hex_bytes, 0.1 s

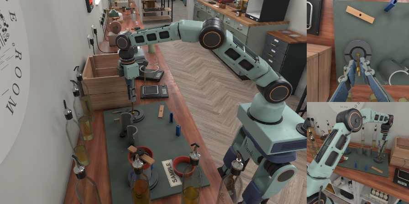R -125 557 886, 1 100 0, 52 0 -85, 15. Base. Camera 691, -2 56 83, 100 3 0

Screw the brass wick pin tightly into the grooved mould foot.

800800800805809574E42800800800
